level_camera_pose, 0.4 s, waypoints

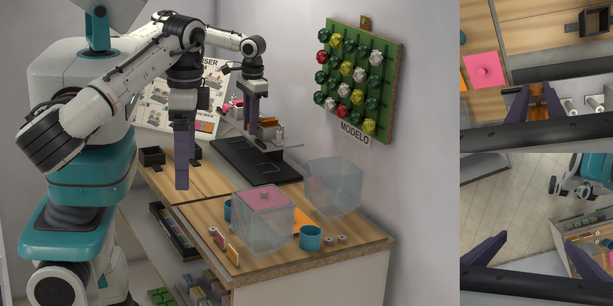R -75 527 1127, 0 100 0, 2 0 100, 128. L 78 741 1874, 0 100 0, -40 0 92, 30. Base. Camera 908, 1 40 92, 100 -2 0
R481632532500600500502500600128 L519685718500600500460500592030 B500500500

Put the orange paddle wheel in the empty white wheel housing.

L519686718500600500460500592044
